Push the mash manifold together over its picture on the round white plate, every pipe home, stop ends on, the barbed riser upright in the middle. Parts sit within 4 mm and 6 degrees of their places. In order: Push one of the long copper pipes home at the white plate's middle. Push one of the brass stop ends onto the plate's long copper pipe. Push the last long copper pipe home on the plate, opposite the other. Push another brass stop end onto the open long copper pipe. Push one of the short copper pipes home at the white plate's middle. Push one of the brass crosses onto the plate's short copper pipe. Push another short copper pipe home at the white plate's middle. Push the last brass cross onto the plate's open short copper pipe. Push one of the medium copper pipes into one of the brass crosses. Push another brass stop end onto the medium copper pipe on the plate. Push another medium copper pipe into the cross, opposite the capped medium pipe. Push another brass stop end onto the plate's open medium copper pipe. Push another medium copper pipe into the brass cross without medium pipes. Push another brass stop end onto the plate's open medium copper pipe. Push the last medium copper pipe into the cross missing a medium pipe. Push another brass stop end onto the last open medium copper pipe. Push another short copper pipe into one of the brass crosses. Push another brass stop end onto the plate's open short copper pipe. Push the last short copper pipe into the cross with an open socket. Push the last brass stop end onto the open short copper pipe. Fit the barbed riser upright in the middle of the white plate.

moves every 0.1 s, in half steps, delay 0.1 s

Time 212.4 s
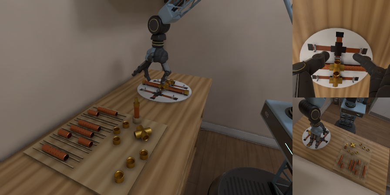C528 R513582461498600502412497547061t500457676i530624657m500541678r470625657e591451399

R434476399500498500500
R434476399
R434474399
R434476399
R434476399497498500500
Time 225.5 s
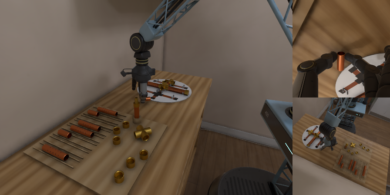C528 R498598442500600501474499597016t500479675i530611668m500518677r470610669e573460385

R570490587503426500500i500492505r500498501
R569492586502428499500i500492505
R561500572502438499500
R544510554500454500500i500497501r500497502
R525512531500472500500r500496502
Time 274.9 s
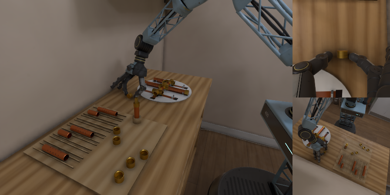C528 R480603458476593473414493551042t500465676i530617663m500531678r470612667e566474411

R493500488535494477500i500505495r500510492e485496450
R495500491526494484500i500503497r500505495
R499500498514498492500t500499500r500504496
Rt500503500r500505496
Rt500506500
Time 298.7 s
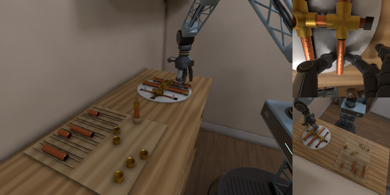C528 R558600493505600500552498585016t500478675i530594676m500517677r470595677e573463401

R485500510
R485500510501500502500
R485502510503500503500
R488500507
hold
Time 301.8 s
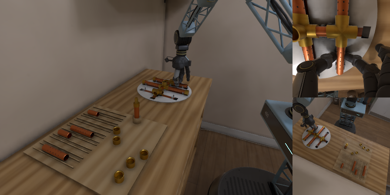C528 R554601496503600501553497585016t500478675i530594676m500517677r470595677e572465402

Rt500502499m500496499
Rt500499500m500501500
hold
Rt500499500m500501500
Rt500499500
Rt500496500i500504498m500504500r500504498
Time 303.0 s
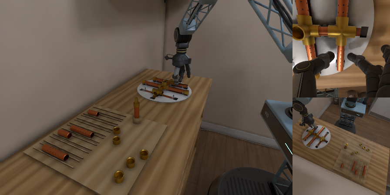C528 R553594496502600502553497585036t500469675i530611667m500528678r470612667e575461399

R496410488501494502500i500509493r500510492e539462466
R480424462502480506500i500507494e552454456
R464444436505466509500r500503497
R450468412506454513500
R441486401507446518500r500501499
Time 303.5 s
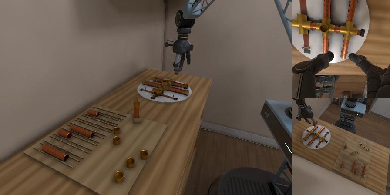C528 R550576489498600504541497591038t500469675i530623658m500530678r470623658e586452390

R439498395505442519500
R439500395504442520500
R437500394502442522500
R439498395499442521500
R437498397496440521500
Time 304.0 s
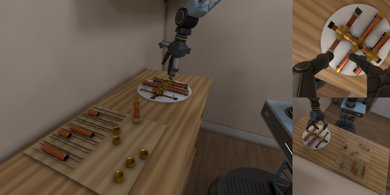C528 R532574459477597502487495599038t500469675i530624657m500530678r470624657e607441383

R436500398494440521500
R436502398491442520500
R436500398489442519500e485506507
R434500399487440518500
R433500398485440517500
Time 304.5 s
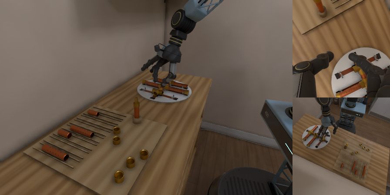C528 R517574435466593484443494582038t500469675i530624657m500530678r470624657e608440384

R434502399483442517500
R433502398481442515500
R431502399480440511500
R430502400479440509500
R428504398478440508500e413552513
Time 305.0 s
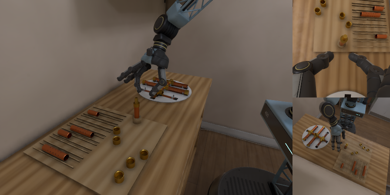C528 R498574405474584452407493537038t500469675i530624657m500530678r470624657e592448389

R428504398477442506500e406560511
R429506396477442503500e401568511
R431512399477442503500e398578510
R436530408480446501500
R445550419482454499500e403596517
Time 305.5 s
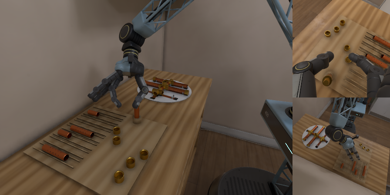C528 R482575380500574432401492491038t500469675i530624657m500530678r470624657e573461390

R460564445486470499500e424584530
R477570472492484499500e449566529
R492556491
R497540497
R500518500
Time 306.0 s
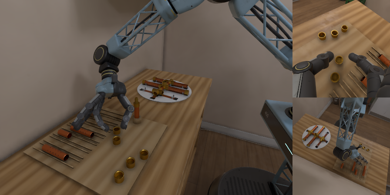C528 R474590367519567428406491467038t500469675i530624657m500530678r470624657e555480394

R500506503500500500500
hold
hold
R503510500
R504520502500502500500
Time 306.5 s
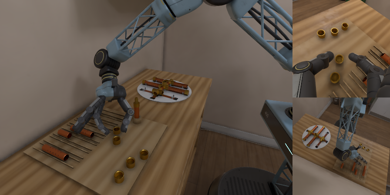C528 R474592367519567428406491467038t500469675i530624657m500530678r470624657e554481395

R503532503
R501536502
R500534500
R500526500t500501500m500498500
R501516502t500504500m500495500
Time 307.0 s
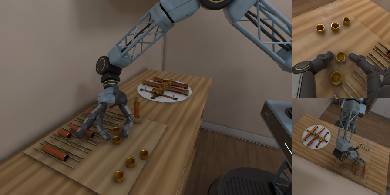C528 R474600368518567428406491468038t500469675i530624657m500530678r470624657e552485396

R500508500
Rm500495500
R499502498500500500500t500504500m500495500
Rt500504500m500495500
R500502500t500504500m500495500
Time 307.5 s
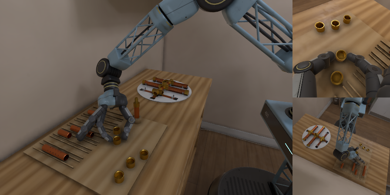C528 R475601368519567428406492468029t500471676i530624657m500524678r470624657e552485396

Rt500504500m500495500
Rt500503499m500495498r500499501
Rt500508497i500495504m500487495r500497503
Rt500513495i500493506m500480491r500494505
R499494498t500514495i500492506m500480491r500492506
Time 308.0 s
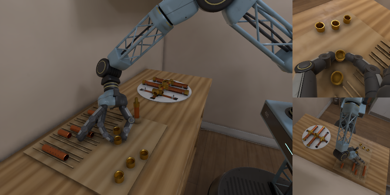C528 R475601368519566428406492468023t500473676i530622659m500520678r470623658e552485396

R500480500t500515495i500492506m500480492r500492506
R500454500t500512496i500492506m500483494r500492506
R500428500t500508498i500492505m500490497r500492505
R500412500t500506499i500492505m500492498r500492505e528458487
R501404502i500492505r500492505e530458486
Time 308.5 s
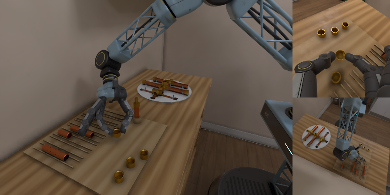C528 R475588368518567428406491468023t500473675i530608669m500520678r470609668e556479395

R500402500i500492505r500493504e531460488
R503404503500500500500i500492505r500493504
R507410518510506502500i500491504r500493504
R513422541521514506500t500508497m500489496
R523444566533524509500t500509497i500496502m500486495r500495503
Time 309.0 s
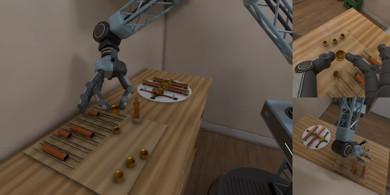C528 R475567370515570431405491471023t500473676i530597675m500520678r470600673e564469392

R529472590544534510500t500512496m500483494r500495503
R532488603554540510500t500513496m500481493
R532496610562542507500t500514495m500479491
R533500614567544503500i500499500
R532502616567544500500e551466433
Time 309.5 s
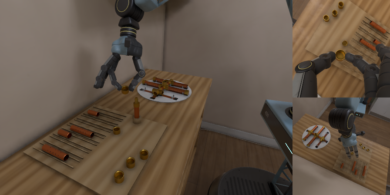C528 R483562399491596472400491502022t500474676i530595676m500519678r470595676e589449381

R532502616566544496500m500480492
R530506614566544490500
R528510611564544484500e474516442
R524512606562544481500e453528458
R520528602558540479500e432542470
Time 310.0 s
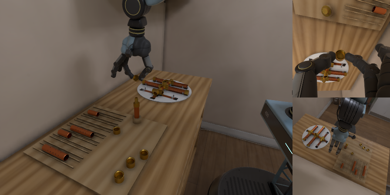C528 R491563429500596528407490536022t500474676i530594676m500519678r470595677e588449368

R519548597552538479500e415558481
R513568574542528482500e415562487
R508582545526516487500
R505584519512508493500
R502586506
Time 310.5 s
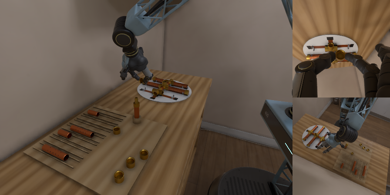C528 R495579446520583552415488552022t500474676i530594676m500519678r470595677e570463365

R500584500503500500500
R500580500
R500566500
R500546500
R502522499
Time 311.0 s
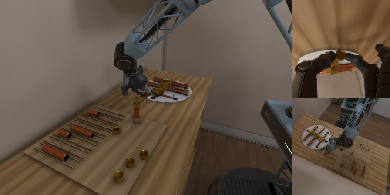C528 R495597446521582553415488552022t500474676i530594676m500519678r470595677e561471364

Rt500510497m500487496r500499500
R500502500t500506498i500499501m500492498
hold
Rm500491497
R500502500i500500499r500501500
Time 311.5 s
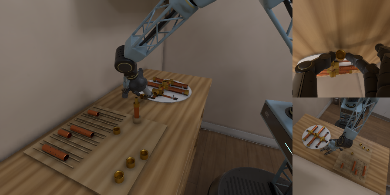C528 R495598446520582553415488552023t500474676i530594677m500520678r470593677e561471364

R498506501
R496514501500498500500
R498518501
R500516500
R500512500
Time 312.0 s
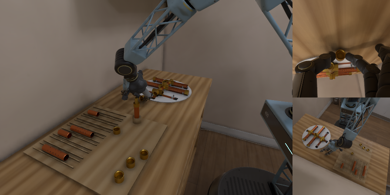C528 R494601446520582553415488551023t500474676i530594676m500520678r470595677e560472364

hold
R500504500
Rt500507498m500488496
Rt500509497m500486495
Rt500510497m500485494
Rt500505499m500493498
Rt500499500m500500501
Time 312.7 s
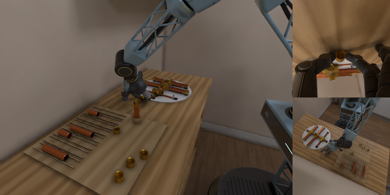C528 R494602446520582553415488551022t500474675i530594676m500520678r470595677e559473364

Rm500501500
Rt500499500m500501500
Rt500498500
Rt500497500i500504498m500502499r500504498
Rt500492500i500509496m500506499r500509496
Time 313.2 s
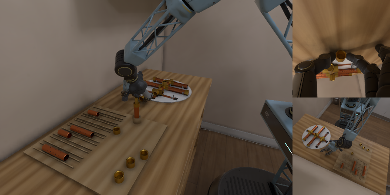C528 R494602446520582553415488551026t500474675i530594676m500523679r470595677e559473364

Rt500490501i500515492m500509499r500517491
R501500502497500500500t500489501i500520489m500507500r500521487
R501498502494500502500t500489501i500515491m500503500r500518487
R504498505483502508500t500491501i500515490r500510492
R506498508469502512500t500493501i500509493r500508493
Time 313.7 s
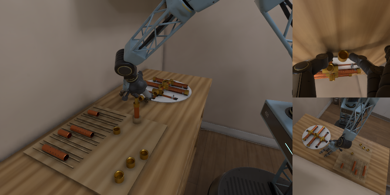C528 R494602446520583552415489551041t500466675i530614665m500531678r470616664e559473365

R510498512455504518500t500495501i500507494e538462582
R510500515449504523500t500497501e538466579
R506500511455504524500t500499501r500502498e534474570
R505500509465504518500t500500501e529482564
R502498506480502511500t500502501
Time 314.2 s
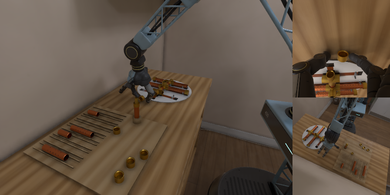C528 R496602448506598517418495557047t500460676i530624657m500531678r470624657e569464385

R501498502491502505500t500504500
Rt500505499
Rt500505499
Rt500505499
hold
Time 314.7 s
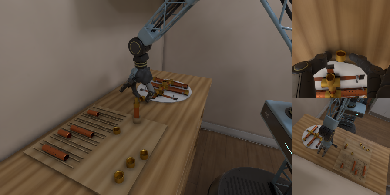C528 R496602448503599511419496558042t500465676i530624657m500531678r470624657e570463388

R501504502
R503506500500498500500t500502500m500498500
Rt500505500m500495500
hold
Rt500504500m500495500
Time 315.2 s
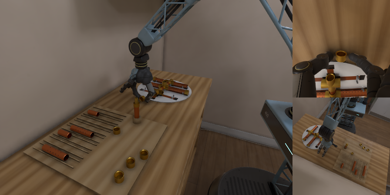C528 R496603448503599511418496557037t500468676i530624657m500529678r470624657e570463388

Rt500505500m500495500
hold
Rt500504500m500495500
Rt500505500m500495500
Rt500502499i500499501m500496498r500499501
Rt500506498i500494505m500491497r500495504
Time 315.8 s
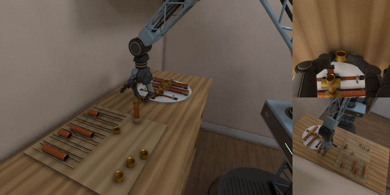C528 R496603448503599511418496557025t500474676i530624657m500522678r470624657e570463388

R500500500t500509497i500493506m500486495r500493506
R500494500i500492506r500492506
R501482502501502502500t500510497i500492506r500492506
R505458503500504500500i500492506r500492506
R518440509500510500500i500492505r500492505
